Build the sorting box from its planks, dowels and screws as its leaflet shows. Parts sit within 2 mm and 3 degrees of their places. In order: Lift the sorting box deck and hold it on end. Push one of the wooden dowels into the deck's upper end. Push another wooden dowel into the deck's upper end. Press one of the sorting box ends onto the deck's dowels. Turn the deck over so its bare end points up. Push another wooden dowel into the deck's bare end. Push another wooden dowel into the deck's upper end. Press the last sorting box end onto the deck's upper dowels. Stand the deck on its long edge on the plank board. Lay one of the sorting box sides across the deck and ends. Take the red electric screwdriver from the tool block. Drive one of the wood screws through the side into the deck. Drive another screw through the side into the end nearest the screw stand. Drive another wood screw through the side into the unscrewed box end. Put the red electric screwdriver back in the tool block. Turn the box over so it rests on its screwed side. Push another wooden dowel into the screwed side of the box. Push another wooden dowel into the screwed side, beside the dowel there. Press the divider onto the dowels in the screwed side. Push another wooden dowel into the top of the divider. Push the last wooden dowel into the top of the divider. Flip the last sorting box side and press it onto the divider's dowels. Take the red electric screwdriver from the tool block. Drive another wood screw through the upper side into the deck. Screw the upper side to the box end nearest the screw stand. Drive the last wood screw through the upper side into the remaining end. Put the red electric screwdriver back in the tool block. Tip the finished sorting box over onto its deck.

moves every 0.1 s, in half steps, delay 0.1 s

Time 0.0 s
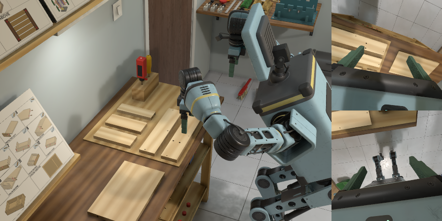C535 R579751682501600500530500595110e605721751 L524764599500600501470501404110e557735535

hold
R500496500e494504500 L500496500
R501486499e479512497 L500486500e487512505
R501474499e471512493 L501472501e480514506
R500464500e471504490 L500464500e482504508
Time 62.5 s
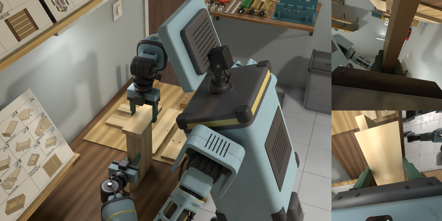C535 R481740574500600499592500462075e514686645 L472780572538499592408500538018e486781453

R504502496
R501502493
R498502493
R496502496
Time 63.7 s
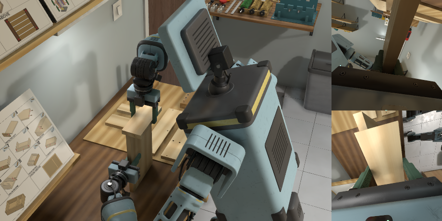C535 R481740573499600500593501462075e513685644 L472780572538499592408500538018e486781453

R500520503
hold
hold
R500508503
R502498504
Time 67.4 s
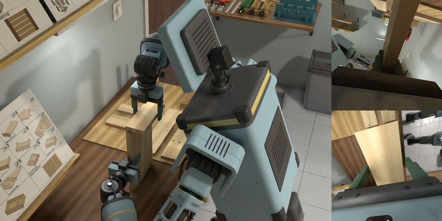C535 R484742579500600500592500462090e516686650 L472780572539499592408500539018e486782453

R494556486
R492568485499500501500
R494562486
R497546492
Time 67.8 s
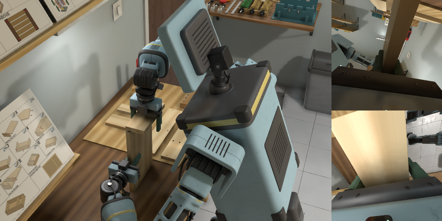C535 R483754577500600500592500462090e513691648 L472780572539499592408500539018e486782453

R497532497
R500526500e496508499
R500532500e496508499
R499538501
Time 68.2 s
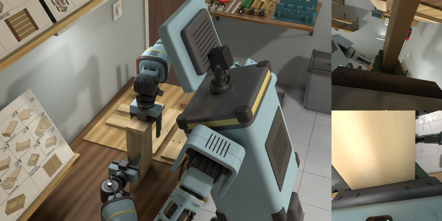C535 R483759576499600500592500462090e511694648 L472780572539499592408500539018e486781453

R499540501
R496542502
R496542502
hold
hold
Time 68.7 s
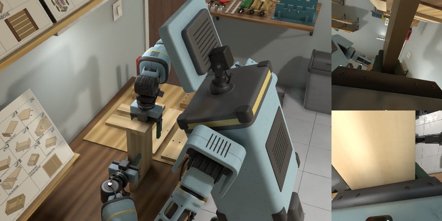C535 R483759576499600500592501462090e511694647 L472780572539499592408499538018e486782453

R496530502
R496512502
R496482502
R497446500
R501410499
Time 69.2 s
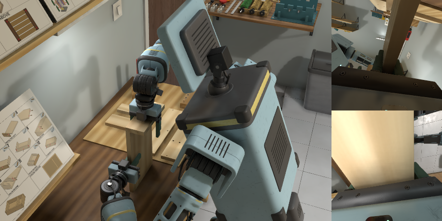C535 R482757576500600500592500462090e511694648 L472780572538499592408500538018e486782453

R504400501500498500500
R505412510500492500500e524460501
R506432520500484500500
R511458532500476500500
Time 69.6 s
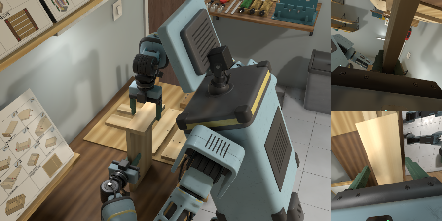C535 R483737577500600500594500466090e515686647 L472780572538499592408500538018e486782453

R514480541500468500500
R514490546500462500500
R513492548501462499500
R516492548501462499500
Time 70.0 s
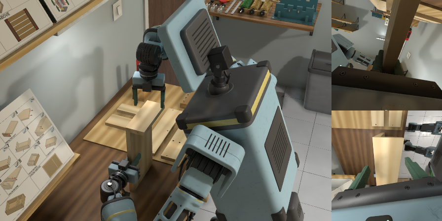C535 R486732586499600499599500490090e519686655 L472780572538499592408500538018e486782453

R514492546500462500500
R516492548500462500500 L500498500
R516492548501464499500 L500494500
R516492548503464500500e527508533 L500476500
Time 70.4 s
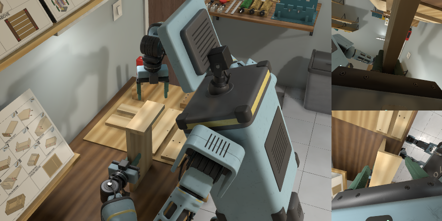C535 R489731596500600499598500518090e524690663 L472780572538499592408500538018e486782453

R514492546503462500500 L500458500503500503500
R516492545500462500500 L500452500510500515500
R517492546500462500500e531510531 L500458500520500532500
R516492548501462499500e541494530 L499470501527500553500
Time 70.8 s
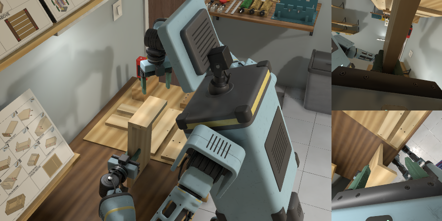C535 R492729606499600499589501545090e529693671 L472773572538501592408490538018e484778452

R516490548501462499500e538498527 L499482501532498568500
R517490546500464500500e535506527 L499488501535498574500
R517494546500464500500e539502525 L499490501535498574500
R516492548500462500500e539500523 L499488501537500575500
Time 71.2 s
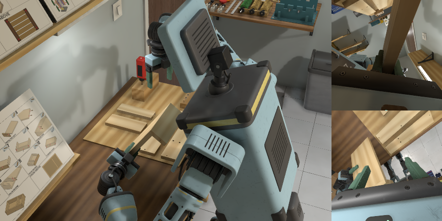C535 R496727617500600499573501568090e538693677 L472770572539500592429436530018e486782454

R516496548501464499500e542500522 L500490500535500574500
R516504550501468499500e548502525 L497490500535498574500
R519512553501472501500 L497490500535498574500
R519522556501476501500 L499490501537500572500
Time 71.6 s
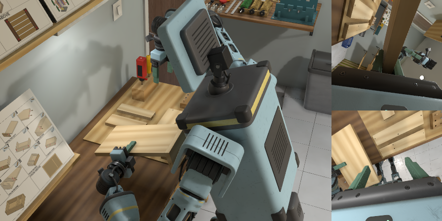C535 R499727627500600499553500585090e547693682 L471768572538501592480403509018e489787457

R521532560501480499500 L500494503537500572500
R519542564501484499500 L501496501535498574500
R521550566500488500460 L501496501535498574500
R524560568500494500460e565542527 L501494501535500571500
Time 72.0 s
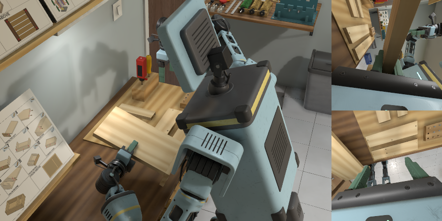C535 R503734641500600500541500591090e557701689 L471768572538501592539409485018e493792462

R527568571500496500460 L500494500537500572500
R525574573500498500460 L500496500537498575500
R524576574500500500466 L501498501535498574500
R524576574 L501498501532500571500
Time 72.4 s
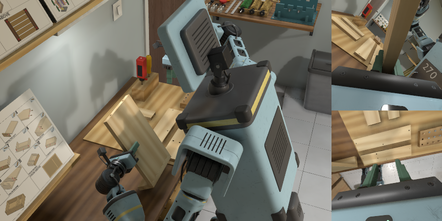C535 R508749656500600499538501592037e571712695 L471768572538500593581452467018e496796466

R527576574 L503502500531502564500
R527576574 L501514499524500544500
R525578575 L500526500515500522500
R525578575 L500530500507500510500
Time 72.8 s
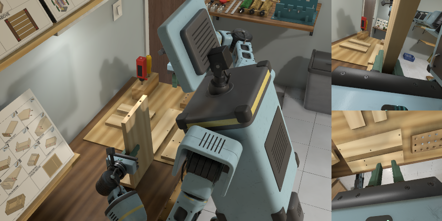C535 R514766673500600499538501592024e586721696 L471770572538500592592496462018e500799470

R525576573 L501526501
R525576573 L503520500
R525576575 L503512500
R524576574
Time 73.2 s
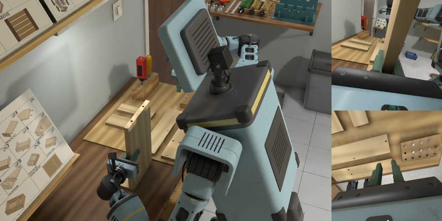C535 R519783689500600499538501592024e596726695 L471775572538500592592500462018e502800470

R522574570
R518560557
R513542542503502500500
R507520522
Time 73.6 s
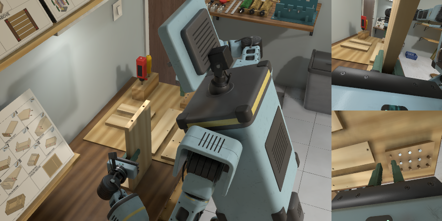C535 R524797703500600499538501592024e599728694 L472775573538500592592500462018e502800470

hold
hold
R499500499
R497502500
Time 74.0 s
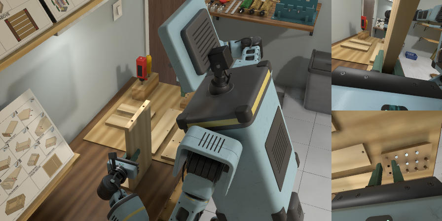C535 R524799704500600500539500592024e600728694 L472775573539499592592500461018e502800470

R497512500
R497524497
R497536497500498500500 L497508497
R496542499
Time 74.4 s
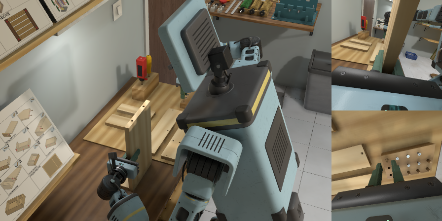C535 R524802704500600500539500592024e599729694 L472775573539499592592500461018e502800470

R497536500 L497506497
R497524500
hold
L499506499501500499500
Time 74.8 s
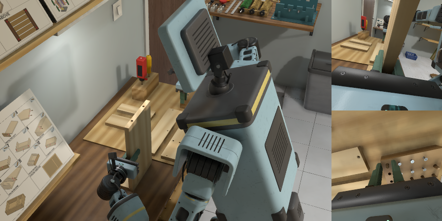C535 R524810704500600500538500592024e597730694 L471775573539499592592500461018e502800470

hold
R500500500500500500476
hold
hold
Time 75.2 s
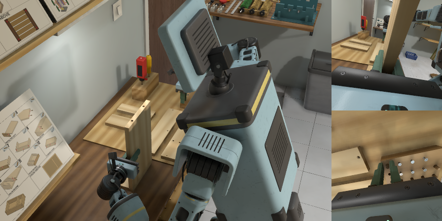C535 R524810704500600500538500592009e597730695 L472775573539500592592500461018e502800470

hold
R499492499
R499478499
R498458496
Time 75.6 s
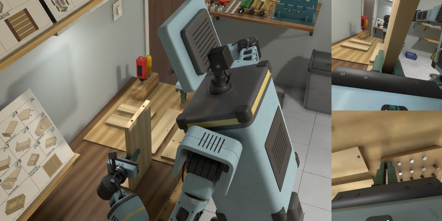C535 R524808704500600500538500592006e597730694 L472775573539500592592500461018e502800470

R497440492
R492430476
R484428455
R479426437
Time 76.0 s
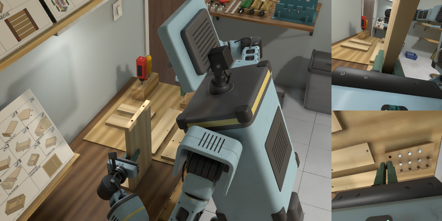C535 R522795700499600500538500592006e599728694 L472775573539500592592500461018e502800470

R476424429e479484508
R475426427e472480507
R473424426
R476426426
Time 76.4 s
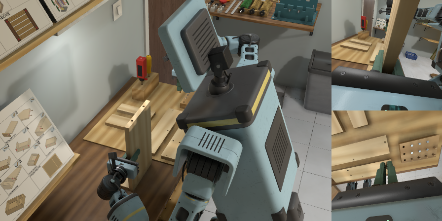C535 R518779685500600501538500592006e595725695 L472775573539499592592500461018e502800470

R475424425
R473426426
R473424426
R475426427
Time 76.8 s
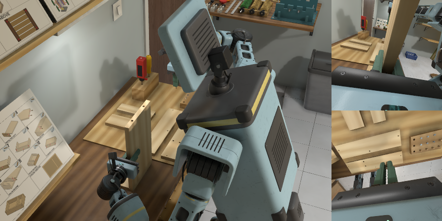C535 R512762669500600500538500592006e585721696 L472775573539499592592500461018e502800470

R475424425e435456494 Le504502501
R475424425e436450490
R473424426
R473428426
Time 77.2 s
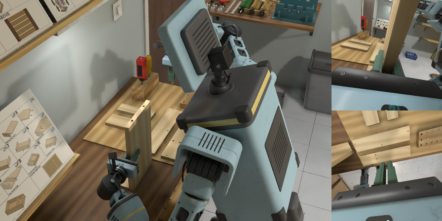C535 R507746653500600500538500592006e571712695 L472775573539499592592500461018e502800470

R473434423
R470442420
R467448418e432448462
R464456415e433446454
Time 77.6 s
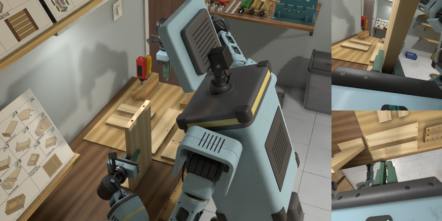C535 R501732636500600500538500592006e556702689 L472775573539499592592500461018e502800470

R463464414
R460474411
R460484408
R458490407e434470436
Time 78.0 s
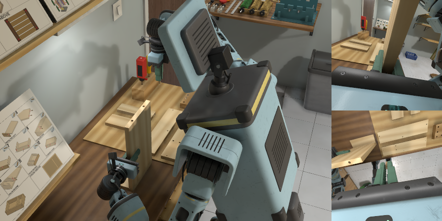C535 R493725617501600500538499592006e540692678 L472775573539499592592500461018e502800470

R454494403e435472429
R452498401e436476422
R452502401e440484420
R454502403e446486417
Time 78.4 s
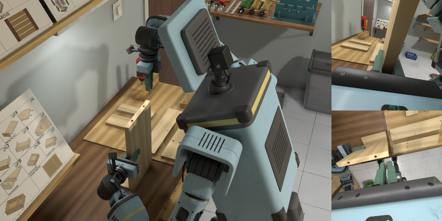C535 R484724596501600500538499592006e526686662 L472775573539499592592500461018e502800470

R455504407
R462508418
R471520437
R480526460
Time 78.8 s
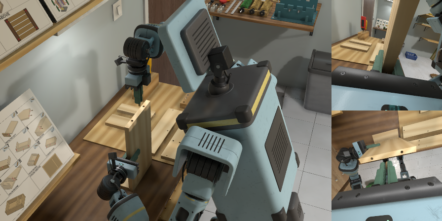C535 R476725577501600500538499592006e515684644 L472775573539499592592500461018e502800470

R488528481
R495520493
R499510499
hold
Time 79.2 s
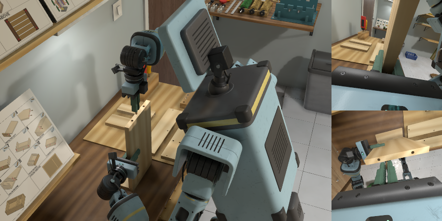C535 R474730573500600500538500592006e511686640 L472775573539499592592500461018e502800470

hold
R496502496
R491506489
R484510482
R482512478
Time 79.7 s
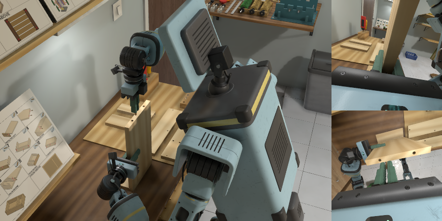C535 R473731572500600500538500592006e511687639 L472775573539499592592500461018e502800470

R485516481
R490518488
R494518495
R499518499e501498501
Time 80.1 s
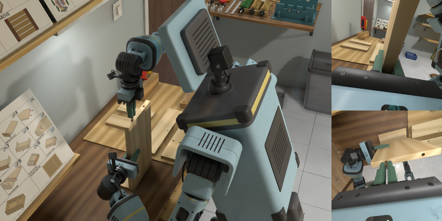C535 R470733569500600500538500592006e508689635 L472775573539499592592500461018e502800470

R499516501e502500504
R499514501
R497514500
hold
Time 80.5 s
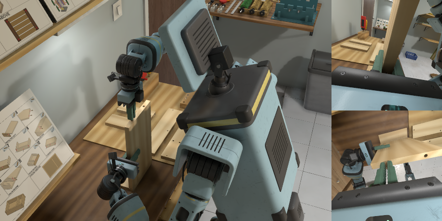C535 R470736569500600500538500592006e508689635 L472775573539500592592500461018e502800470

hold
R497500500500500500500
hold
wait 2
R500500500500500500514
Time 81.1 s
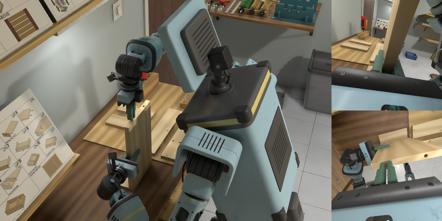C535 R470736569500600500538500592006e508689635 L472775573539499592592500461018e502800470

hold
hold
R499500499
hold
R499496499
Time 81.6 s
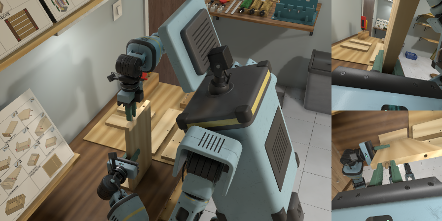C535 R470736569500600500538500592020e508689635 L472775573539499592592500461018e502800470

R500488500
R500478500
R500472500
R500480500
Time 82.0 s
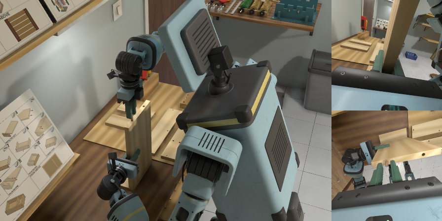C535 R470732569500600500538500592020e509688635 L472775573539499592592500461018e502800470

R500492500
hold
R500500500500500500480
hold
